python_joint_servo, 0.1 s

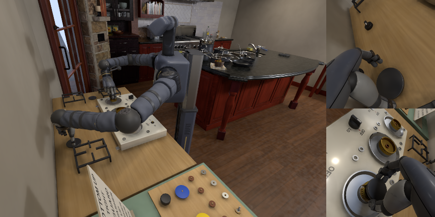R joints 74 49 -76 111 110 -73 -55, 413 -111 104, 0 0 -100, -38 93 0, 43, tips 16 16 125, 24 74 125, 7 74 125, -10 43 56, -22 42 51. L joints 76 56 -87 81 113 -55 -53, 577 270 41, -1 0 -100, -39 92 0, 84, tips 15 3 124, 24 -96 126, 7 -96 126, -10 -40 66, -21 -39 59. Torso joints 673. Base. Camera 224 1011 645, -14 -85 -50, -99 13 5
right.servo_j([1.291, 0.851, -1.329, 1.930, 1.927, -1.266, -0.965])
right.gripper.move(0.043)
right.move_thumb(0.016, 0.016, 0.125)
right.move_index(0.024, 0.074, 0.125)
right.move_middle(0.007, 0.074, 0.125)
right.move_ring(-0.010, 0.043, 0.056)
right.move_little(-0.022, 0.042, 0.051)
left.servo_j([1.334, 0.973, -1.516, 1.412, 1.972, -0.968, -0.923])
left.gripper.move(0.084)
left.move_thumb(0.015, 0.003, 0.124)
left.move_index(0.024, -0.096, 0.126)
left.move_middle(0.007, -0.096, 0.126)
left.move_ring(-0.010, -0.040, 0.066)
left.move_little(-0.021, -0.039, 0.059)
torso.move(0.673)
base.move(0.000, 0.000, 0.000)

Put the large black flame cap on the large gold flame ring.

right.servo_j([1.288, 0.855, -1.327, 1.928, 1.936, -1.279, -0.978])
right.gripper.move(0.028)
right.move_thumb(0.017, 0.035, 0.122)
right.move_index(0.023, 0.065, 0.123)
right.move_middle(0.007, 0.065, 0.123)
right.move_ring(-0.010, 0.044, 0.055)
right.move_little(-0.021, 0.041, 0.052)
left.servo_j([1.335, 0.974, -1.517, 1.414, 1.970, -0.967, -0.921])
left.move_index(0.024, -0.096, 0.125)
left.move_middle(0.007, -0.097, 0.126)
left.move_ring(-0.010, -0.040, 0.065)
left.move_little(-0.021, -0.040, 0.059)
